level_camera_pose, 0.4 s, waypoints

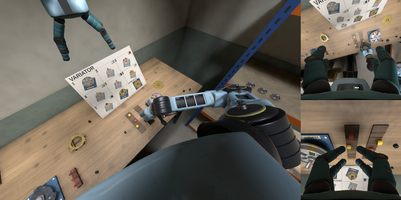R -14 548 265, -28 91 29, -71 1 -70, 24, tips 18 -20 131, 19 20 131, -19 20 131, -19 -20 131. L -188 166 303, 0 100 0, 89 0 45, 112, tips 19 66 131, 19 -66 131, -19 -66 131, -19 66 131. Base. Camera 620, 0 83 55, 100 0 0
R496637316472591529429501430024t500500500i500500500m500500500r500500500 L453542326500600500589500545112t500500500i500500500m500500500r500500500 B500500500

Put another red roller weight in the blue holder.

R497640316472591530428501431024i500500501r500499500 L453541326500600500589500545112
